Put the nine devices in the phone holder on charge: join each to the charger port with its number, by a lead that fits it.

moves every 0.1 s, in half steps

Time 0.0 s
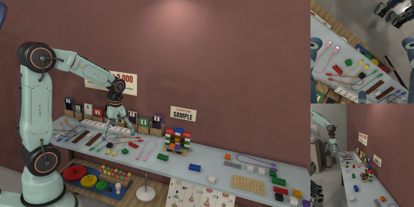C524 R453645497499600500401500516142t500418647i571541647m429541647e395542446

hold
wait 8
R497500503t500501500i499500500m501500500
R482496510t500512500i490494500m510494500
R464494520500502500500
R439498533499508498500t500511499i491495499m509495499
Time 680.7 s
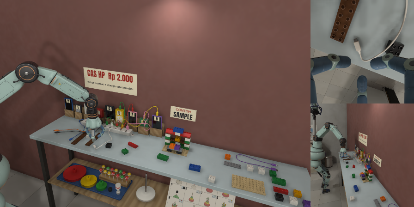C524 R410690550501600500588499452034t500472633i520512632m480512633e339580530

R490512512500574500500t500505499i496498500m504498500
R490514510502574500500t500506500
R488520510502574500500t500506500
R490524509500570500500t500505500
R495524507500548500500t500499500i499499500m501499500
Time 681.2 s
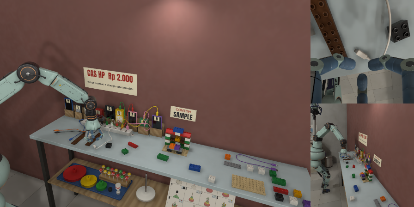C524 R407695553501600499540499408023t500479633i516510632m483510633e339581532

R495524503500524500500t500502499i496497498m504497498
R498516502t500499500i500499500m500499500
R500504500500502500500t500504499i497498498m503498498
Rt500502500i502501501m498501501
hold
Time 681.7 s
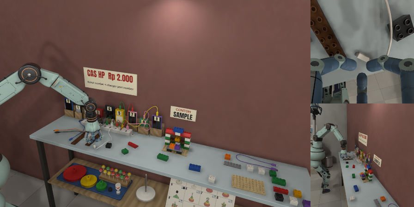C524 R407697553500600499534499406019t500481632i515508632m485508632e340582533

R500504500
R502518500502496500500
R504530499502494500500
R504532499500494500500
R502526500500496500500
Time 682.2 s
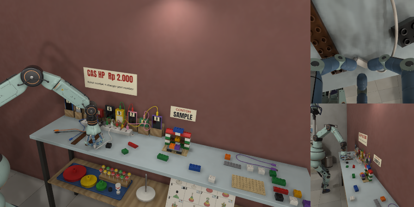C524 R407703553500600500538500407021t500481632i516509632m484509633e342585534

hold
R498504500
hold
R500500500
hold
R500506500498498500500
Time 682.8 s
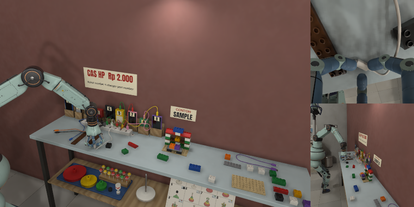C524 R407704553500600500538500407021t500481632i516509632m484509633e342586534

R498512502496498499500
R498512502
R498510502
R500506500
hold
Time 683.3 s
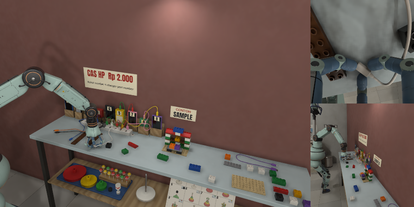C524 R407707554500600498539498408021t500481632i516509632m484509633e343588535

Rt500499501
hold
hold
hold
Rt500500502i498499501m502499501
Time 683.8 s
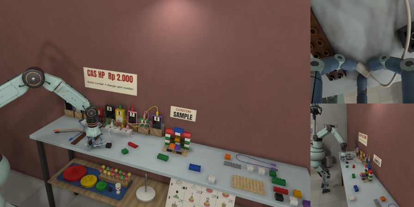C524 R407707553500600499539498408021t500481632i516509632m484509633e343588535

Ri496498501m504498501
Ri492496495m508496495
Ri492496495m508496495
Ri492496494m508496494
Ri492497494m508497494
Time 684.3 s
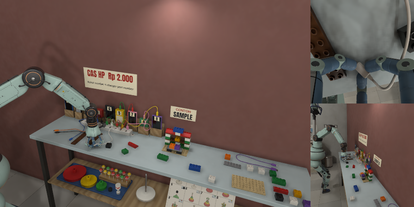C524 R407707554500600499539499408015t500481633i512506631m487506631e343588535

hold
hold
hold
hold
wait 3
R500488500500500498500
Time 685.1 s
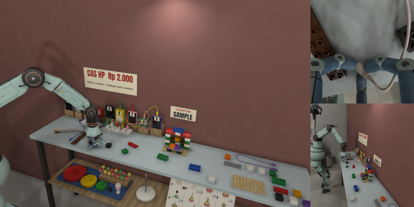C524 R407707554500600499539499408014t500481633i512505630m488506630e343588535

R500472502501500496500
R499450504503496494500
R501434508505492493500
R506420515510478491500
R512414522514462490500
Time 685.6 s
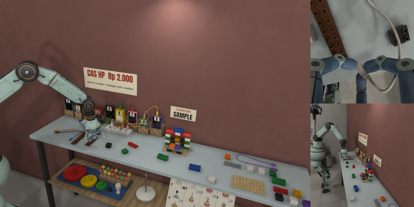C524 R408692556506600504546500411014t500481634i512505630m488505630e337578533

R514420525514452488500
R511432528514450486500
R505442531513452486500
R503446531513450486500
R503452531513450484500
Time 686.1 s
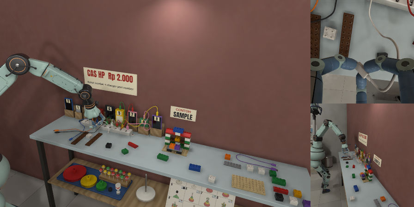C524 R410674564513597521581502441014t500481634i512505630m488505630e330569529

R505456531511452484500
R505458533509452481500
R504462535510450479500
R506466537510452479500
R506468536510454479500
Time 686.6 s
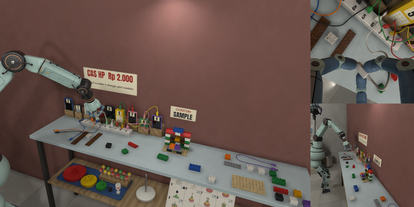C524 R411663574517592536598489482014t500481634i512505630m488505630e327566528

R506468537510452475500
R505470539509454473500
R505472541509454473500
R505472541509456473500
R505474543507458471500
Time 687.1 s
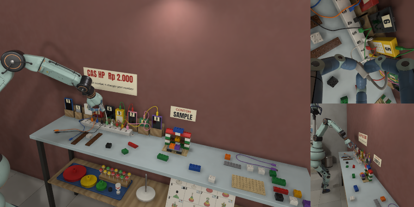C524 R413655585519584551592466522014t500481634i512505630m488505630e326565529

R504474547507456469500
R505478552507456469500
R507486554507460469500
R512492561508460467500
R515498565508460465500
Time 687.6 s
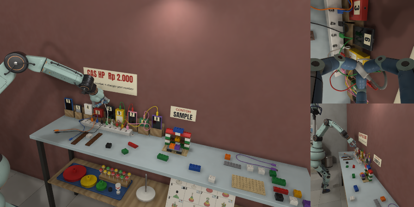C524 R415650600520574564563441550014t500481634i512505630m488505630e328568532

R519502570508462465500
R523506569507468469500
R521508558506480479500
R517510543504490490500
R510506526503496496500
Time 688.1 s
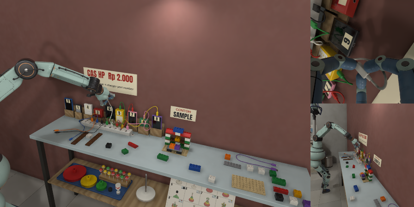C524 R420651616519567572534427559014t500481634i512505630m488505630e334578538

R503502509502500498500
hold
hold
hold
Rt500488503
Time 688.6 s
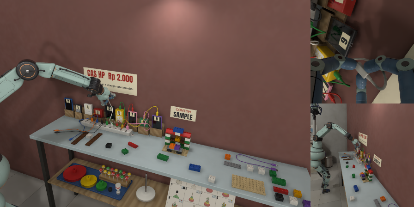C524 R421651617519566573534426558014t500481634i512505630m488505630e335579538

Rt500487503
Rt500487503
Rt500486502
Rt500486501
Rt500486501
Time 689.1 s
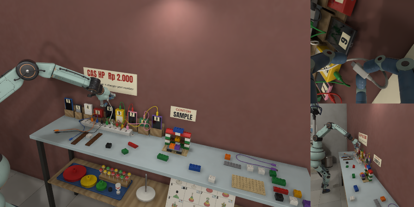C524 R421651617519566573534426558028t500460638i512504629m488505630e335579538

Rt500483502
Rt500483501
Rt500483500
Rt500483499
hold
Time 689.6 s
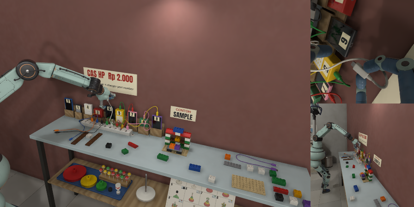C524 R421651617519566573534426558044t500435639i512504629m488505630e335579538

hold
R509516506507500497500
R516532513511500494500
R512538524516500491500
R502534535520500489500
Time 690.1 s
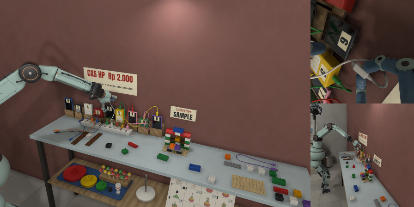C524 R423656620522560577531421553049t500428639i512504629m488505630e337583539

R494526535518502491500
R491518529511502494500
R493510515505500497500
R497504504502500498500
R500500500
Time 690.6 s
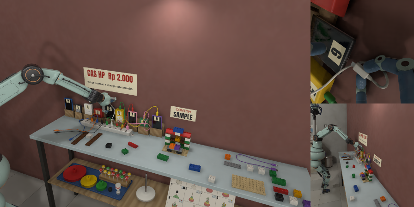C524 R422661627525551582527415545049t500428639i512504629m488505630e337586542

hold
hold
hold
R500506500500498498500
R500514502500496498500
R500514502
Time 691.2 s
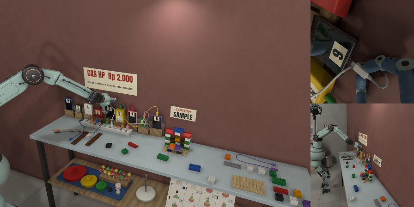C524 R422662627524551583526415545049t500428639i512504629m488505630e338587542

R500510500
R500508500498500498500
R500506500497500493500
R500504502497500491500
R498504500495500491500
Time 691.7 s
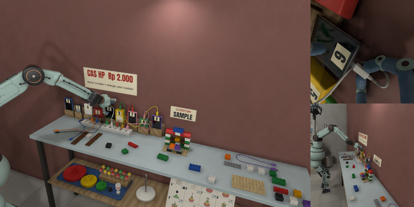C524 R421664627526551582522414546049t500428639i512505629m488505630e338587543

R498504498488500498500
R498502498483500503500
R500502498487500504500
hold
hold
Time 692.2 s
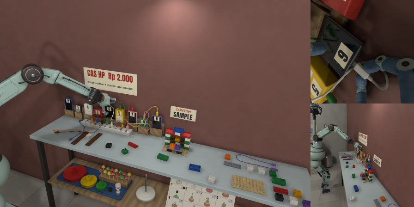C524 R421664626526558577522419554049t500428639i512505629m488505630e337586543

R500504500
R500506500
R500508498
R500508498
R500508500
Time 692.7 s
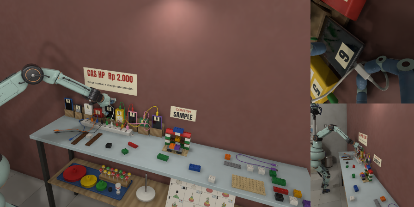C524 R421664626526558577522419554050t500428639i512506630m488506630e337586543

R500508502
hold
hold
R500504500t500484498
hold
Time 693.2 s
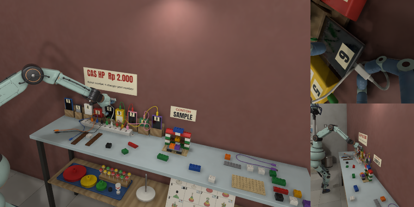C524 R421664626526558577522419554052t500426639i512507630m488506630e337586543

R498504500t500486498
Rt500489497
R500504500t500490497
Rt500490497
R500504500t500492496i493497501m507497501
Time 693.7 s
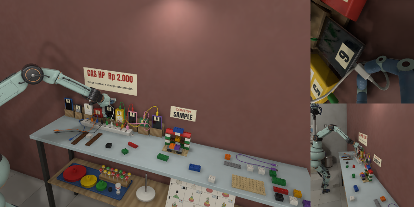C524 R421664626526558577522419554066t500404634i512506630m488506630e337586543

Rt500493496
Rt500494496i493496500
Rt500494497
Rt500496498i492497498m508497498
hold
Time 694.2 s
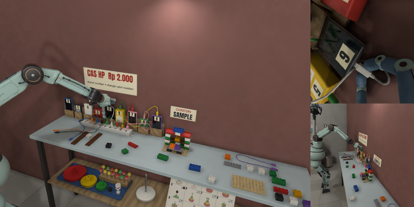C524 R421665626526558577522419554072t500394629i512505634m488505635e337586543

Ri492497498m508497498
hold
hold
hold
R498504498
R497504493
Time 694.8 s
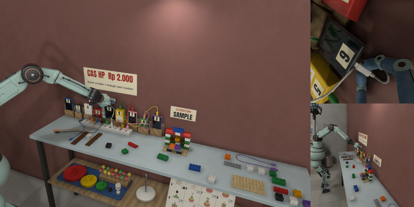C524 R421664625526558577522419554073t500393628i512505636m488505636e337586543

hold
hold
hold
R500506498
R501506496
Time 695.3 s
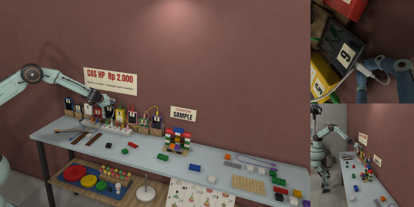C524 R421664625526558577522419554073t500393628i512506636m488506637e337585543

R501508496
R498508498
R500510498
hold
R502506500
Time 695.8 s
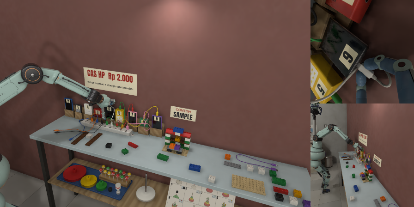C524 R421665624526558577522419554072t500393628i512505636m488505637e337585543

hold
R502504500
hold
R502504500500500502500
R502504498502500511500
R502506498505500517500
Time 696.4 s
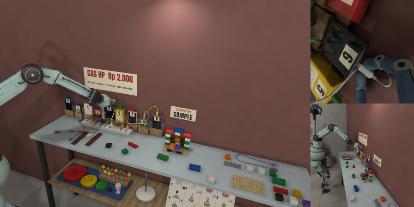C524 R421665624524559577524419554072t500393628i512505636m488505637e337586542

hold
R502506500502500502500
R500504502496500487500
R500504502490500476500
R498504502491500480500
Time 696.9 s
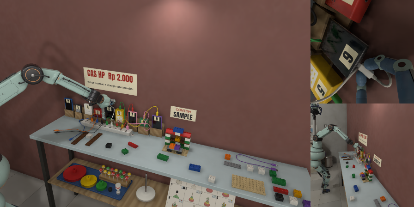C524 R421665624526559577520419555072t500393628i512505637m488505636e337585543

R500506500
R502506500504500511500
R504506499508500524500
R504508499507500521500
hold
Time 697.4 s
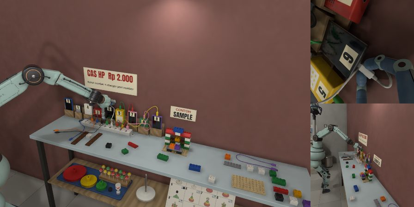C524 R421666624522559578527420553072t500393628i512505637m488505636e338587542

R500504500501500496500
R498502500496500489500
hold
R500504502498500498500
hold
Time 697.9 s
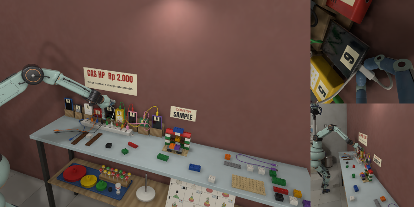C524 R421666624524559577524419554072t500393628i512505637m488505636e337586542

hold
Rt500500502i507504499m493504499
Rt500514512i506504499m494504499
Rt500518513i506504498m494504498
Rt500515511i511508504m489508504
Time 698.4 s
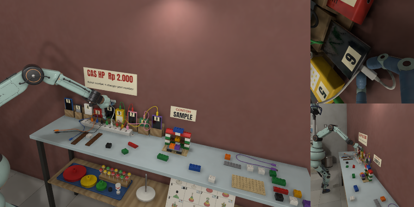C524 R421667624524559577524419554073t500404638i517508635m483508635e337586543

Rt500509506i506505505m494505505
Ri501502504m500502504
Rt500501501i497499503m503499503
Rt500498500i497499503m503499503
Ri499500503m500500503
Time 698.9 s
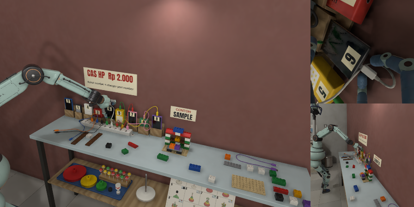C524 R421666624524559577524419554074t500411643i521512641m480511641e337586543

Rt500497499i501501503m501500503
Rt500498499i503502503m500500503
Rt500498499i503502503m500501503
R502500502i504502503m498503503
R501492506492500501500i504503504m494505504
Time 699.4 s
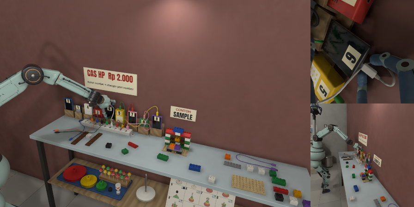C524 R421666624524559577524419554076t500407642i521512644m481510644e337586542

R501482508483500503500i505504503m490508504
R499474508481502505500i506507503m487510504
R500474510481502503500i508511504m488513504
R502478511479500503500
R502480512479500503500
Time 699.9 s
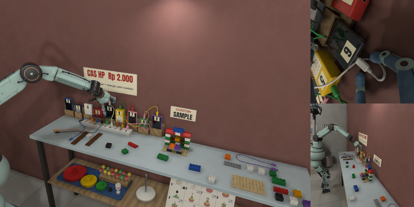C524 R420661623523572566526430567082t500407642i524510646m475510646e335584544

R502482514481502503500i501507501m501508501
R502484514483502503500i500511500m503512501
R502490512488500502500i500514500m503513501
Ri502515501m501514502
R502496512i504516502m499515503
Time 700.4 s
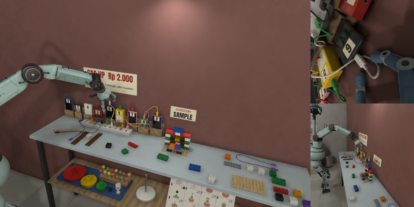C524 R421659623521580556528440575082t500407642i525511645m475510646e335586546

Ri505517503m497516503
Rt500509503i499505502m500506501
Rt500514506i498508503m499509501
Rt500526509i498511502m499513500
Rt500527507i500514503m498515501
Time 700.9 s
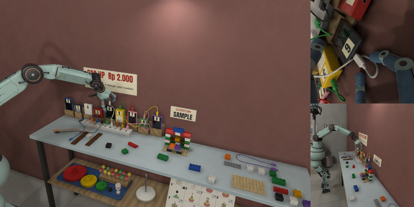C524 R420659624521580556528440575068t500426650i524509646m475509645e335586546

Rt500527505i503516502m496516501
Rt500527502i505517502m495517502
Rt500527500i507518502m494518503
Rt500523498m495517503
Rt500516497i507518502m496517503
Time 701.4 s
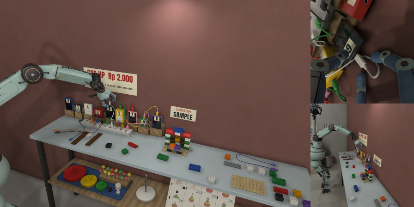C524 R420659623521580556528440575042t500467652i525511646m476512645e335586546

hold
hold
R503500517t500496492i503505487m496504488
R503502519t500497486i502504486
Rt500496484m497504489
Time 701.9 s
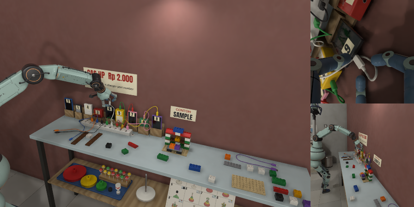C524 R421659625521580556528440575039t500470640i524510634m476510634e335587546

Rt500500489i496501496m505501496
Rt500503495i495501500m506501500
Rt500505498i496501501m505501501
Rt500507499i495501501m505501501
Rt500507500i495501501m504501501
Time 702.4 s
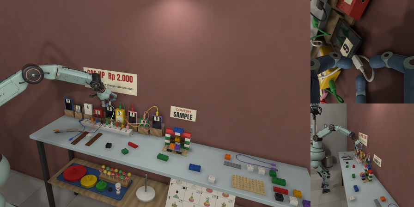C524 R421659625521580557528440575030t500475632i521509632m480508632e335587546

hold
Rt500504500i496501500m503502500
Rt500500499i496501499m503501499
Rt500503498i492499497m508499497
Rt500506496i488496494m512496494
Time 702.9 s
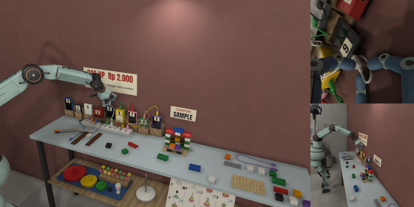C524 R421659625521580557528440575020t500480631i516507631m485506631e335587546

Rt500507497i489496494m511496494
Rt500500502i503504502m496504503
Rt500497503i507506505m492507505
Rt500496503i509508506m490509506
Ri507507504m492508504
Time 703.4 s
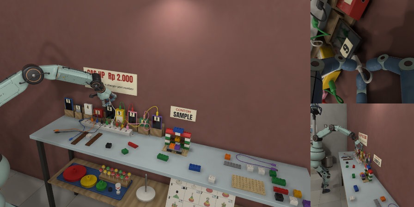C524 R421659625521580556528440575020t500481632i516508632m484507632e335587546

Ri505506503m493507503
Ri504506502m495507503
Rt500502500i502504502m497505502
R505498505t500506500i496499500m504500501
R510496504i495498500m504499500
R512496502t500505500m505499500
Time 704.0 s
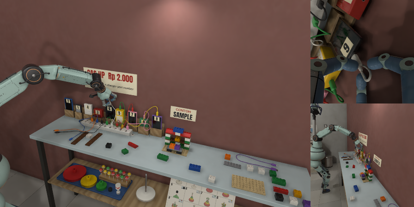C524 R421659625521580557528440575017t500485633i516507633m485507633e336587546

Rt500503500i494499499m505499500
Rt500501499i496500498m503500499
Rt500503497i494499496m505499497
R497504504t500504498i495498497m505499497
R493506503
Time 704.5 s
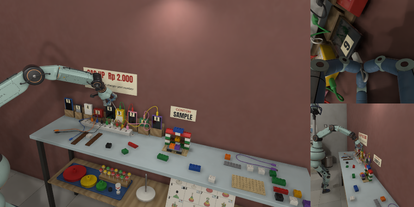C524 R422659625521580556528440575007t500488631i510505631m489505631e336588546

R492508501i497499499
R492510501
R494510501i497499499m503497498
hold
R500508502
